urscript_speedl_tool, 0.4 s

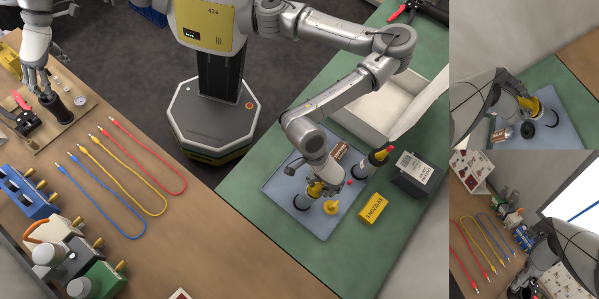R -440 699 525, 0 100 0, -29 0 -96, 104, tips 9 -10 133, 25 112 135, 7 113 135, -11 113 131. L 307 864 264, 1 100 1, -86 0 51, 18, tips 15 -32 134, 25 -66 135, 6 -66 135, -11 -47 60. Base. Camera 1057, 3 91 41, 100 -3 0

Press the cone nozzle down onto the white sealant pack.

speedl(in_tool([0.000, 0.000, 0.000, 0.00, 0.00, 0.00]), a=5) # right
rq_move(0) # right
set_thumb([0.000, 0.000, 0.000]) # right
set_index([0.000, 0.000, 0.000]) # right
set_middle([0.000, 0.000, 0.000]) # right
set_ring([0.000, 0.000, 0.000]) # right
speedl(in_tool([-0.001, 0.001, 0.030, 0.00, 0.00, 0.00]), a=5) # left
rq_move(246) # left
set_thumb([-0.002, 0.001, 0.002]) # left
set_index([0.000, 0.000, 0.000]) # left
set_middle([0.000, 0.000, 0.000]) # left
set_ring([0.000, 0.000, 0.000]) # left
set_base([0.000, 0.000, 0.000])
